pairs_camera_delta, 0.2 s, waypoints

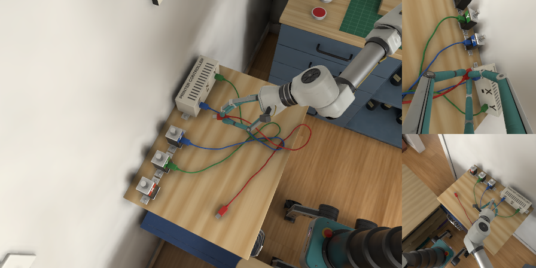R 70 -57 935, -72 20 66, -28 -96 -2, 8, tips 0 -14 198, 3 2 196, -12 7 199. Camera 931, -7 -38 -92

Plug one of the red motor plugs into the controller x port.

position x=+1 y=-68 z=+65 rotation rx=+0.9 ry=+4.8 rz=+17.2 grip=-8 thumb thumb_x=-1 thumb_y=+13 thumb_z=-5 index index_x=-2 index_y=+0 index_z=+0 middle middle_x=+15 middle_y=-18 middle_z=-9
